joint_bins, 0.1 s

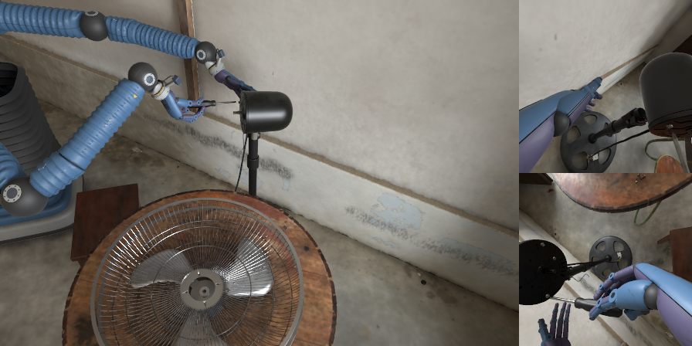R joints 75 56 -38 102 60 -83 173, 905 -414 837, 84 43 -34, -14 -44 -89, 17, tips 14 25 144, 24 54 143, 6 60 143, -9 35 58. L joints 106 -14 -91 25 107 -41 72, 1046 -357 763, -11 -87 -49, -88 -15 45, 5, tips 62 -120 84, 26 -137 132, -5 -143 138, -21 -132 135. Torso joints 124. Camera 765 -1476 1616, 23 65 -73, 96 -29 5

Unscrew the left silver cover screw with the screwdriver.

128 127 128 126 128 128 127 4 128 128 128 128 128 128 128 128 128 128 128 128 128 128 128 128 128 128 128 11 128 128 128 128 128 128 128 128 128 128 128 128 128
